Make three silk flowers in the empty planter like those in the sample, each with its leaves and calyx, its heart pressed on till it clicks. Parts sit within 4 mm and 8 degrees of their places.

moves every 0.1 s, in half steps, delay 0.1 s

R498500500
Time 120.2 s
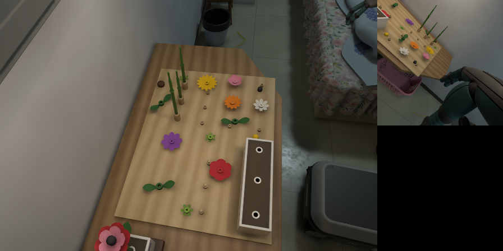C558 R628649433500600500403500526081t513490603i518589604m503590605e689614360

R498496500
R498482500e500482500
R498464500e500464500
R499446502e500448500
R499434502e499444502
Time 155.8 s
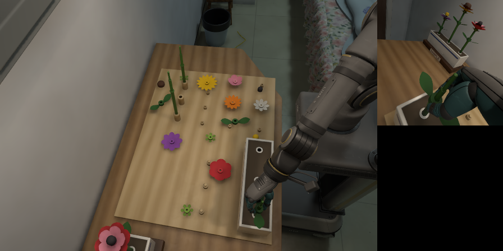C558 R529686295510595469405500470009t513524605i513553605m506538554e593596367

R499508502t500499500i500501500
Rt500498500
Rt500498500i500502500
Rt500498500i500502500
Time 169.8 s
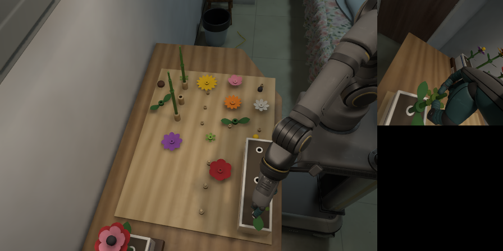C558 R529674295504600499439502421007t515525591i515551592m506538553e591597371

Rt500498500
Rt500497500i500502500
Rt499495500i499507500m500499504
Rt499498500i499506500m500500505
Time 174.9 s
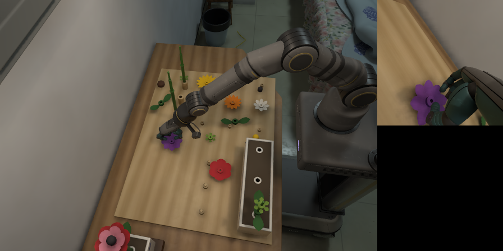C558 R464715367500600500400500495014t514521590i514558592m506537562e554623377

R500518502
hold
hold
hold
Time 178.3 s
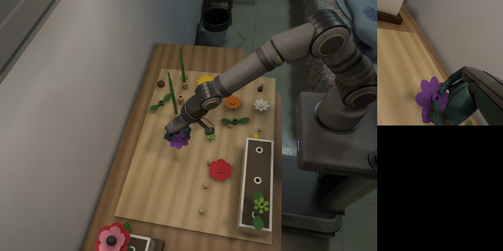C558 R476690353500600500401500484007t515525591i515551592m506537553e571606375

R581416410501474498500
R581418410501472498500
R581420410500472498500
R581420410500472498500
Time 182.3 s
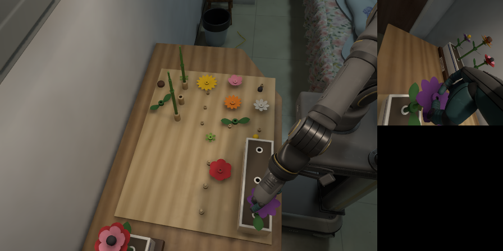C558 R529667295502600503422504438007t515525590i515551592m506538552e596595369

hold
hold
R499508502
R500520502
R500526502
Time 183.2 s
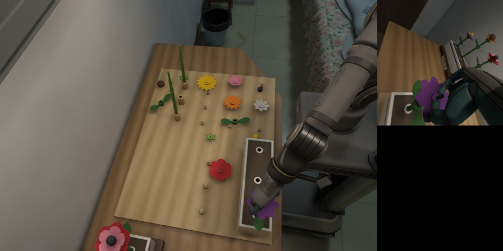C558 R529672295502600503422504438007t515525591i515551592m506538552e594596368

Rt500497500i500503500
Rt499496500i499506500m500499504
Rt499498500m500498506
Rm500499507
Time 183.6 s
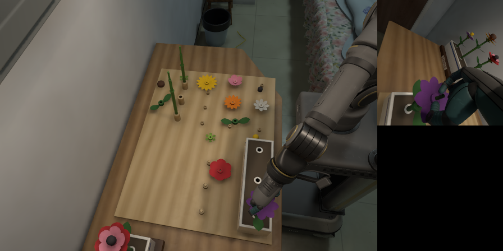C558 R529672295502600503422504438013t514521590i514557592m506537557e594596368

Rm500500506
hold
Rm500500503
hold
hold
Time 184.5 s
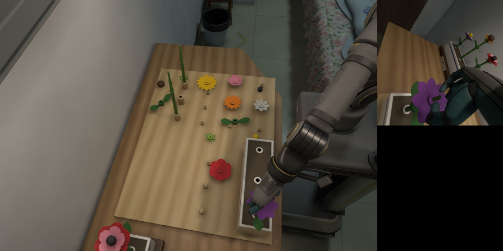C558 R529667295502600503422504438013t514521590i514558592m506537562e596595369

R500412502
R500432502
R499460502
hold
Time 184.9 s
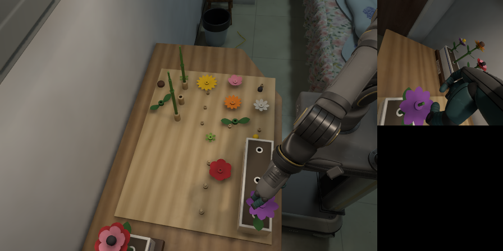C558 R529655295502600503422504438013t514521590i514558592m506537562e599595370

hold
hold
hold
B500496500
B500485500
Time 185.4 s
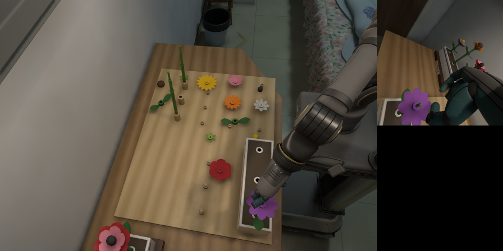C558 R529655295502600503422504438013t514521590i514558592m506537562e599595370

B499469500
B499453500
B499443501
B500440501
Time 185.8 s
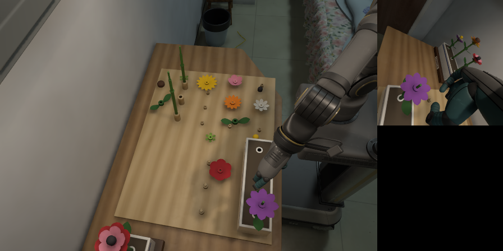C558 R533654315502600503422503438013t514521590i514558592m506537562e603595386

B499443501
B499452500
B499466500
B500483500
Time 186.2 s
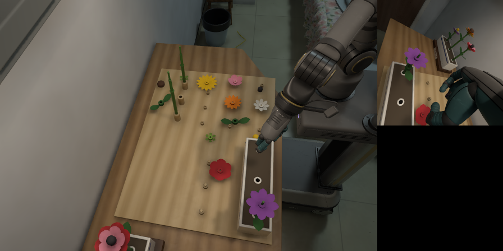C558 R537654333502600502422503438013t514521590i514558592m506537562e606595405

hold
hold
hold
hold
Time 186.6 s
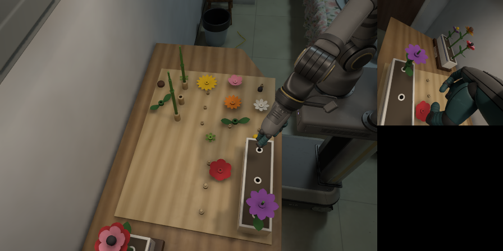C558 R536655332502600503422504438013t514521590i514558592m506537562e606595406

hold
hold
R497494511500498500500
R496492524500496500500
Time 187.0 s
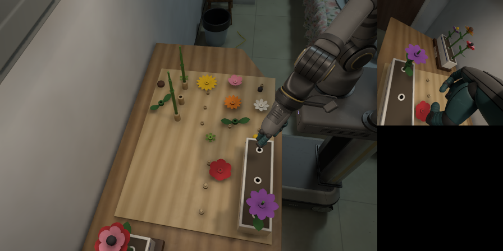C558 R536654332502600503422504438013t514521590i514558592m506537562e606595407

R490500552500490500500
R489516579498484500500
R489536604498478500500
R492548617498474500500
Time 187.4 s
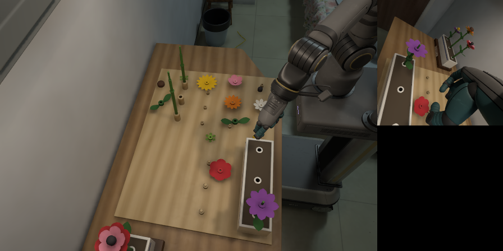C558 R535656343502600502427503432013t514521590i514558592m506537562e612594409

R497558620500470500500
R503562621500466502500
R509566619499462502500
R515568618498462500500
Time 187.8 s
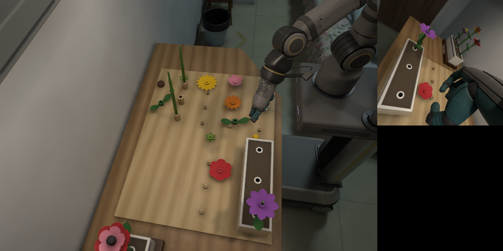C558 R536668365501600502443502418013t514521590i514558592m506537562e617594412

R520572614498462500500
R524572612500462500500
R529574610500462500500
R533576607500464500500
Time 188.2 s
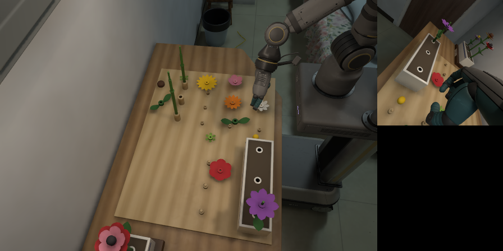C558 R541680383500600501461501408013t514521590i514558592m506537562e616594414

R536580604498466500500
R541582597500468500500
R539580583500474500500
R532574564500478500500
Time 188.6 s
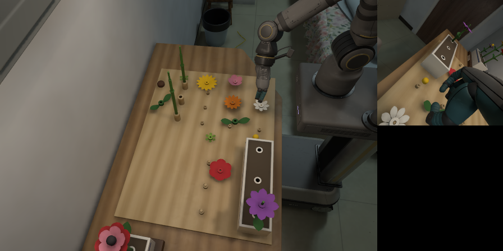C558 R548694399500600500478500403013t514521590i514558592m506537562e609594415

R520562540
R511548520
R504528507
R500514502
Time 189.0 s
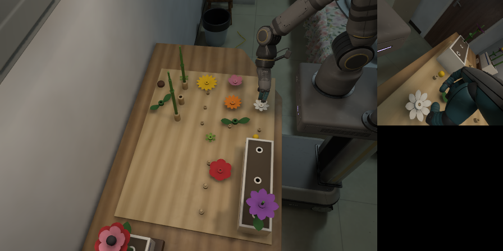C558 R550701402500600500482500402013t514521590i514558592m506537562e601595416

hold
R498500500
hold
hold
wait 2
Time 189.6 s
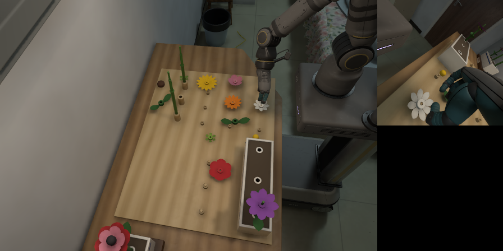C558 R550702402500600500482500402013t514521590i514558592m506537562e601595416

R498500499
hold
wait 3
R500514502
R502528501
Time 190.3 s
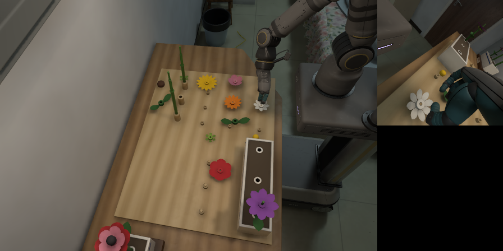C558 R550702402500600500482500402013t514521590i514558592m506537562e600596416

R502550501
R502558500
R502556500
R500544500
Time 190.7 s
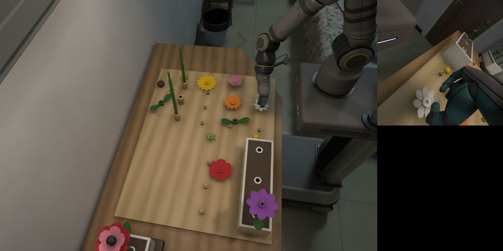C558 R550711402500600500482500402013t514521590i514558592m506537562e592598417

R500526502
hold
hold
hold
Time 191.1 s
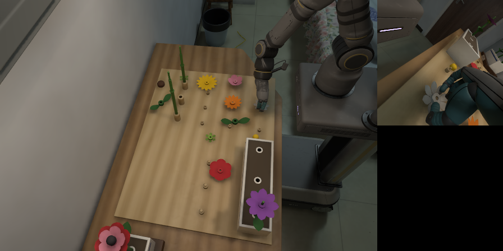C558 R550714402500600500482500402013t514521590i514557592m506537562e589599417

Rt501503500i500497500
Rt501505500i501495500
Ri501495500
Ri500495500
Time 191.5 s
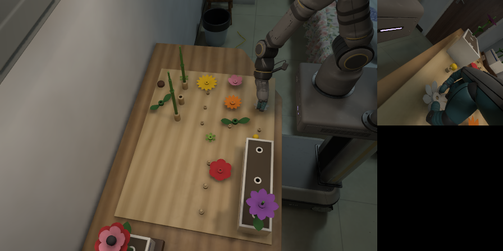C558 R550714402500600500482500402008t514524590i515554592m506537562e589599417

Ri500495500
Rt500498499i500499499
Rt500501498i501497498m500500499
Rt500502498m500500497
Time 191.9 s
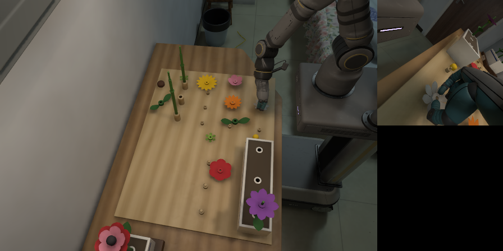C558 R550714402500600500482500402007t515524590i515551591m506537562e589599417

R498498500t500504499i501495498
R500490500m500500497
R500480500t500504499m500500497
R500466500
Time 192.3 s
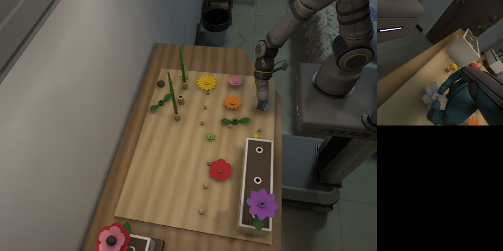C558 R550713402500600500482500402007t515525590i515551592m506537559e590599417

R498456500m500500497
R498454500
R500458502
R500472502m500500498
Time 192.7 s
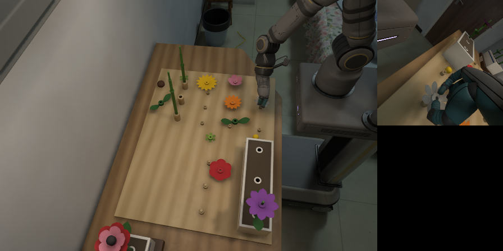C558 R550707401500600500482500402007t515525591i515551592m506537556e597596416

hold
hold
Rm500501498
hold
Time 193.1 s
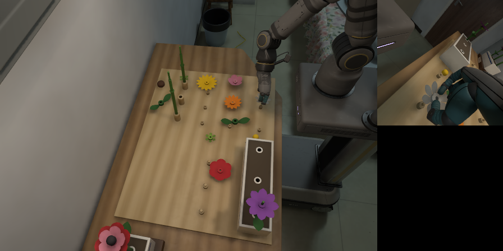C558 R550704402500600500482500402007t515525591i515551592m506538553e599596416

hold
R497488495
R496474483
R491454455
R486440427500498500500
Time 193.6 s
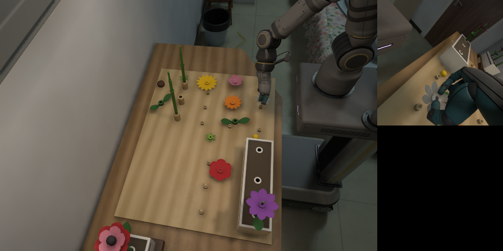C558 R549699397500600500482500402007t515525591i515551592m506538553e602595416

R482430403
R478426388
R478428380
R477428376500498498500
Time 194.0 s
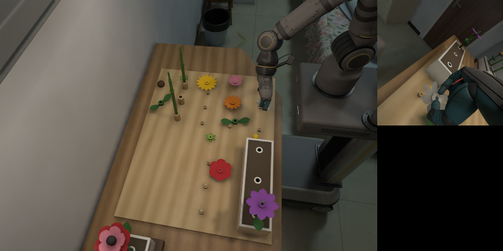C558 R546689382500600501483501402007t515525591i515551592m506538553e609594413

R477432376
R477432376
R477434376
R477434374498498500500
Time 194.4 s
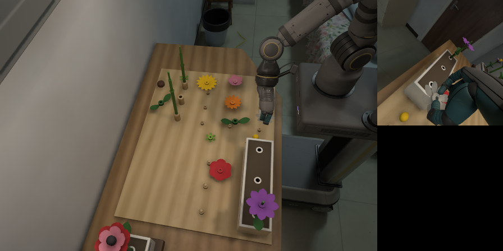C558 R541676358501600501484501401007t515525591i515551592m506538553e608594411

R477436374
R477438374500498498500
R477438374500498498500
R477438374
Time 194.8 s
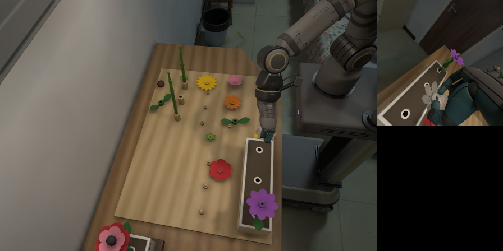C558 R538667339502600502485502401007t515525591i515551592m506538553e600596406

R476440372
R476442372
R476444372498498500500
R476446372
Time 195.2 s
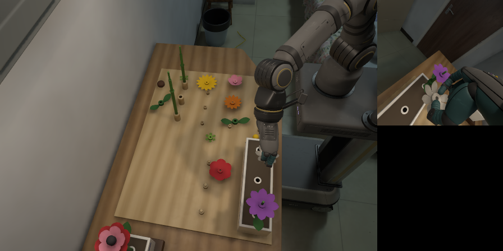C558 R533656315502600502486502401007t515525591i515551592m506538553e590602397

R474450372498498499500
R476458380
R480478404
R487496433
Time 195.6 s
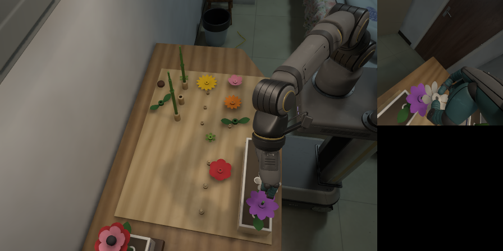C558 R529651297503600502487502401007t515525591i515551592m506538553e579616381

R491516465
R496524484
R497522497
hold
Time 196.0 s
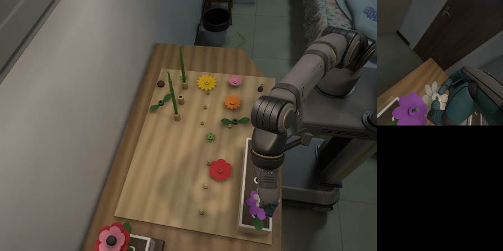C558 R528654292503600501487502401007t515525591i515551592m506538553e578621377

hold
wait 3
R501498504
hold
hold
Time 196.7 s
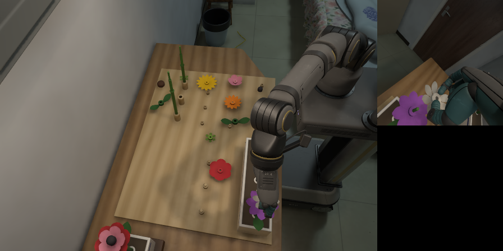C558 R528655293503600501487501401007t515525591i515551592m506538553e578620377

hold
R502510508
R503524512
R506540515502500500500
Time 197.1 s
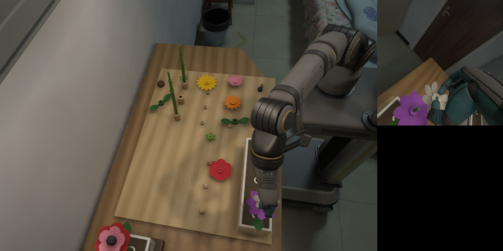C558 R529656293503600501487501401007t515525591i515551592m506538553e578619379

R504548516
R503546512
R502536508
R501528504
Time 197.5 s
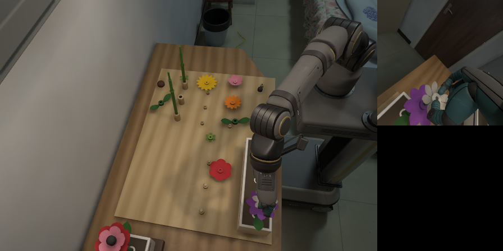C558 R529665295503600502487502401007t515525591i515551592m506538553e579616381

R501522504
R499514502
hold
hold
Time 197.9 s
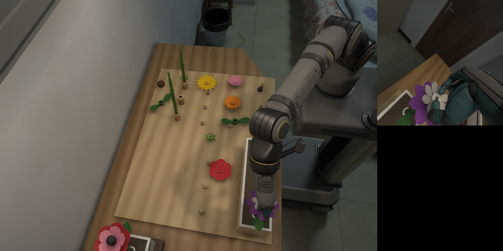C558 R529667295503600502487502401007t515525591i515551592m506538553e579617381

hold
R500504502
R500510502
R500514502
R499516502i500497499
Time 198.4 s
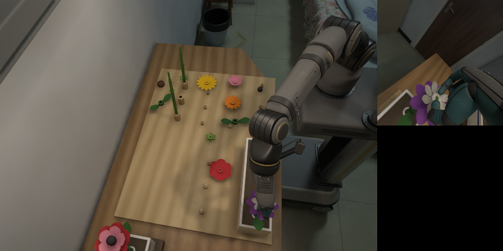C558 R529668295503600502487502401007t515525591i515551592m506538553e578617381

Rt500501500i500499500
Rt500499500i500501500
R500500502t500498500
Rt500497500i500503500
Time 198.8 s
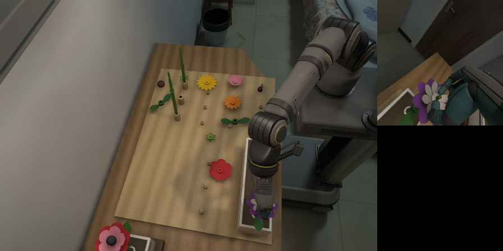C558 R529670295503600502487502401009t515524591i515552592m506538553e578617381

Rt499496500i499506500m500499504
Rt499498500m500498506
Rt500499500m500499507
Rm500500505
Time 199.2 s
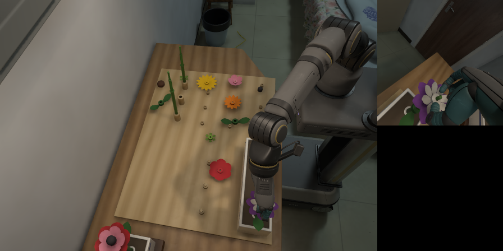C558 R529670295503600502487502401013t514521591i514557592m506536558e578617381

Rm500501504
hold
hold
R499484502
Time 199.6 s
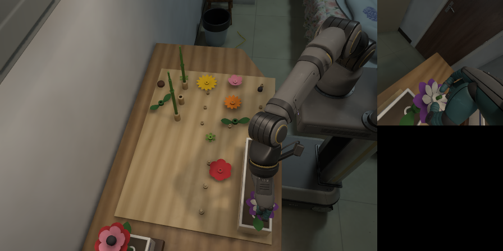C558 R529670295503600502487502401014t514521591i514557592m506537562e578617381

R499468502
R499454502
R501454504
R501468504
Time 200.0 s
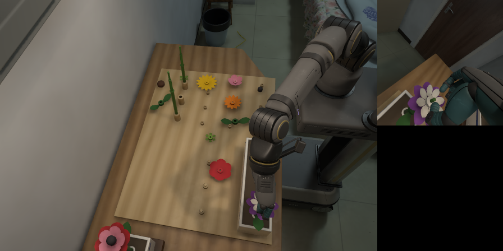C558 R529663295503600502487502401014t514521591i514557592m506537562e579617381

hold
R499494502
hold
hold
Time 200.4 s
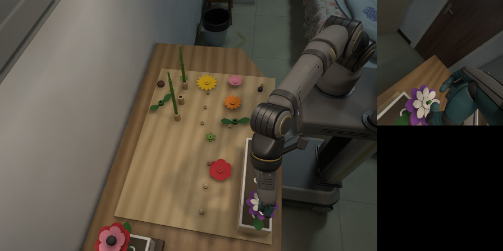C558 R529662295503600502487502401014t514521591i514557592m506537562e579616381

hold
Rt500500501i500501501m499500501
Rt500495507i500508508m499500510
Rt500484513i501519513m498512529
Rt501475512i502525511m498531539
Rt499474506i504521505m499549532
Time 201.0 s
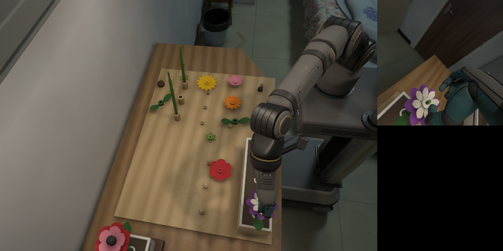C558 R529662295503600502487502401032t515511601i514571603m504540582e579617381

Rt498483500m500538515
Ri502505498m500523502
Rm500511499
hold
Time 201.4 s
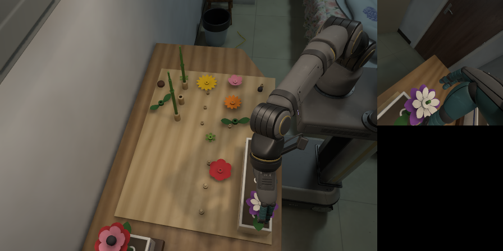C558 R529662295503600502487502401081t513490603i518586605m503584605e579617381

Rt500499500
hold
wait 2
R494490508500502500500t500504501i500497500m500495500
R484482518500504498500t500510501i500492500m500489500
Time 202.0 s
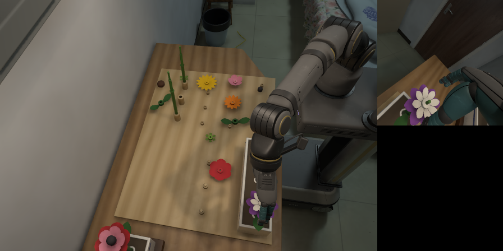C558 R529662295503600502487502401081t513490603i517584606m503588605e579617381

R461472541500512498500t500511501i500491500m500487500
R440470564499518494500t500513500m500487500e493490522
R422472585499526494500t500512500i500493499m500488500
R415476597496530493500t500512500i500491499m500488500
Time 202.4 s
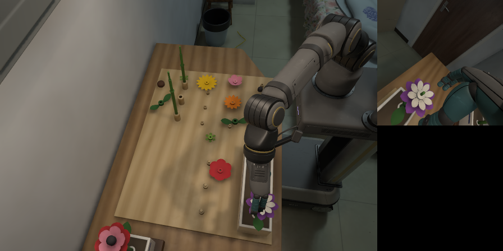C558 R523658302505600501480502402059t513503605i517575606m503574605e578615384

R413482606496534491500t500513500i500490500m500488500
R412484611496536491500i500490500m500495500
R413488614495540489500t500503500i500495500m500496500
R415488614496542491500t500503500i500496500m500498500
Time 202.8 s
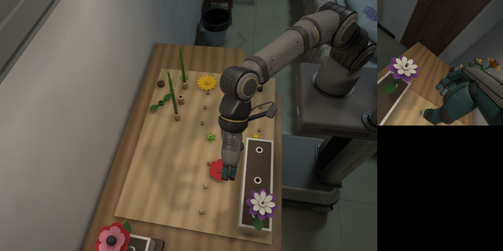C558 R507655321510599497459501409034t513516605i517563605m503563605e575613392

R418490617493542489500
R420492619494542491500t500501500
R423492620492544492500t500502500i500498500m500499500
R425492622492544492500t500501500i500499500
